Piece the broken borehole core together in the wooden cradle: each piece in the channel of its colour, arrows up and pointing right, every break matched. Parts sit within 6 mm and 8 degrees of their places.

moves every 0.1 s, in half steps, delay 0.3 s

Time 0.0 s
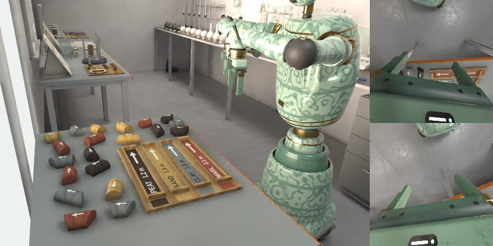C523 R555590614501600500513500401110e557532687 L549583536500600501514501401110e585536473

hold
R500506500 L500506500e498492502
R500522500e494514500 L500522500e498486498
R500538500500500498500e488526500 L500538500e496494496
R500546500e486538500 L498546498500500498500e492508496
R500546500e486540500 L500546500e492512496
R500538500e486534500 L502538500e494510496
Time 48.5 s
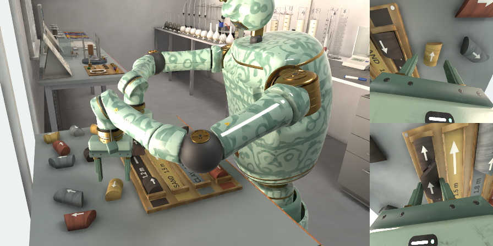C523 R461620470500600500592500540041e469560542 L451622430500600500400500493066e509576388

R499524506 L502524500
R501518504 L502518500
R502510500 L502510500
R500504500500502500515 L500504500500500500467
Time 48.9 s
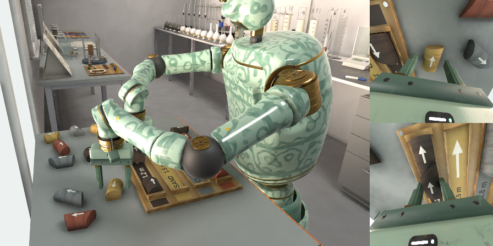C523 R461626470500600500592500540041e470564542 L451628430500600500400500492066e510579389

L500500500
hold
hold
R502496500 L502496500
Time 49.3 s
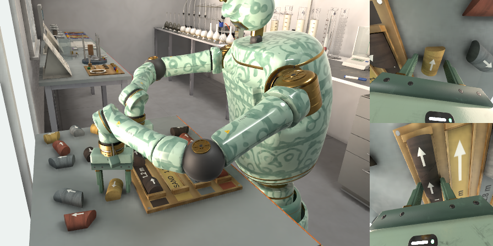C523 R461629471501600500592499539056e470566542 L451631430500600500400500492041e511581389

R502478500 L502478500
R502458500 L502456500
R499448504500498500500 L504446501500504500500
R496450507500496500510 L506446501500510500500
R486468520500494500500 L514450503500524498500
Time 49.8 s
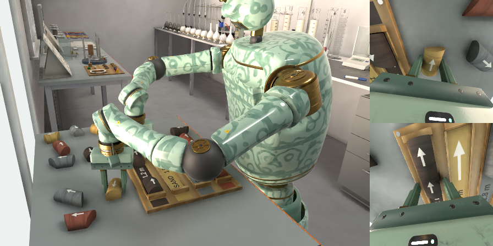C523 R461626471501600500592500539056e469563542 L451628430500600500400499492041e510578388

R475488534500490500500 L523456505500542498500
R461498551500486500500 L533474507500562500500e511504486
R450500563500482500500 L543490509500578500500e515520485
R447498569500480500500 L547498510500584498500e517522485
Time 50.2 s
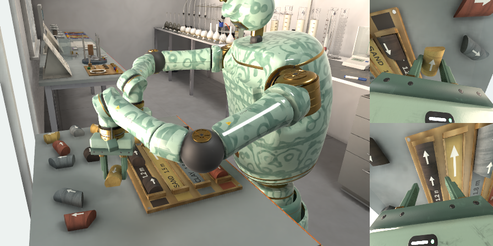C523 R459618473501600500591500541066e469558545 L452618430500600500400500502041e510574387

R447498569500480502500 L547498510500586498500e517520487
R449498569500480502500 L547498510500586498500e519520490
R449498567502480500500 L549500510500584498500e518522492
R447498567502480500500 L547500510500584498500e516522491
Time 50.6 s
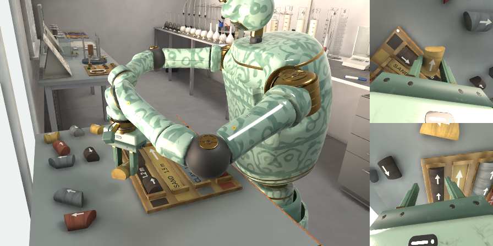C523 R447618487501600500584500554066e469556558 L462615432499600500421499561041e514577383

R447500569500480500500 L547500508500586498500e516518491
R447498569500480502500 L547498508500584500500e515504487
R447496569500480502500 L549496510500586500500e515502487
R449498567502480500500 L547498510500584498500e513498488
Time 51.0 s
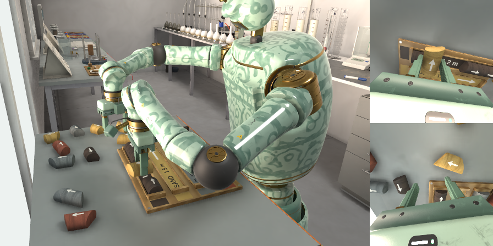C523 R436618502501600500574499567066e471555566 L472615434500600501474499597041e518582381

R447500569502480500500 L545500509500584498500e513500488
R447500567500480502500 L547502510500586498500e512504490
R447502567500480502500 L547506508500584498500e513504488
R455510558502482500500 L542508507500572498500e512504490
